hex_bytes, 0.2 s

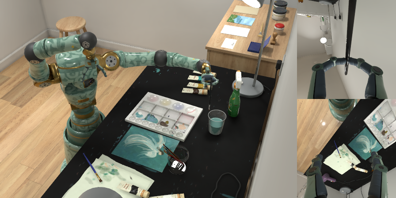R -248 789 1116, 0 100 0, 94 0 35, 83, tips 0 -50 96, 0 49 97. L 249 880 1169, 5 -9 -99, 100 -1 5, 2, tips 0 8 85, 0 -5 84. Camera 1893, -2 63 78, 100 3 0

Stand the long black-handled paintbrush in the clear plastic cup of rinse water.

8008008008008008000008008008008008008007FF9087976956CE837FFB800800800800800800
